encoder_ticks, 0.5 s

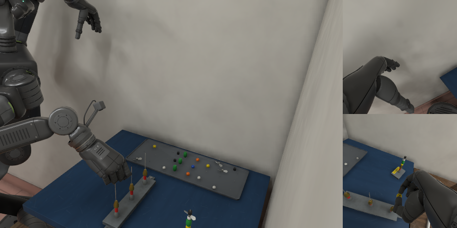R joints 103 139 -85 130 -111 67 -117, 203 -587 168, 29 13 -95, 43 -90 1, 2, tips 18 34 107, 19 56 108, 7 44 66, -10 41 59, -22 41 54. L joints 161 -11 -92 72 119 -115 104, 297 -95 469, 1 10 -99, -85 -52 -6, 96, tips 15 12 123, 21 -106 124, 4 -106 125, -13 -107 122, -28 -104 102. Torso joints 242. Base. Camera -30 -1173 693, 50 74 -45, 84 -54 6
3225,3631,1077,3524,785,2814,721,2,18,34,107,19,56,108,7,44,66,-10,41,59,-22,41,54,3876,1928,998,2867,3397,739,3237,96,15,12,123,21,-106,124,4,-106,125,-13,-107,122,-28,-104,102,242,0,0,2048

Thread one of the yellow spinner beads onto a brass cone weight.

3226,3660,1050,3531,773,2793,708,0,18,36,106,19,53,106,7,44,67,-11,42,59,-21,40,54,3877,1928,998,2865,3397,738,3236,96,15,12,123,21,-106,124,4,-106,125,-13,-107,122,-28,-104,102,242,0,0,2048
